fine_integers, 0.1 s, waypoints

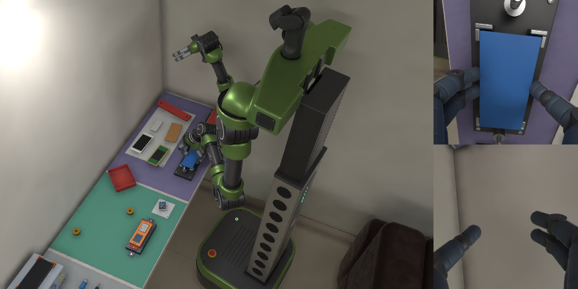R 603 -184 1227, 73 14 -67, -5 99 16, 58, tips 0 -38 146, 12 37 147, -12 37 147. L 382 32 846, -1 -1 -100, 98 20 -1, 54, tips 0 35 145, 12 -36 146, -12 -36 147. Base. Camera -318 1097 2445, 31 -57 -76, -84 -54 7
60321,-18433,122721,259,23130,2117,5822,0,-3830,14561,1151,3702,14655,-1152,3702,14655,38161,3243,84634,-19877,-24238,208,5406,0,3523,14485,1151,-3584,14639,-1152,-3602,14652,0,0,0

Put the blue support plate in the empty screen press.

60320,-18465,122723,233,23087,2068,5807,0,-3855,14563,1151,3689,14714,-1152,3689,14714,38147,3210,83602,-19880,-24241,205,3944,0,2295,14239,1152,-2582,14470,-1152,-2501,14475,-13,41,-1
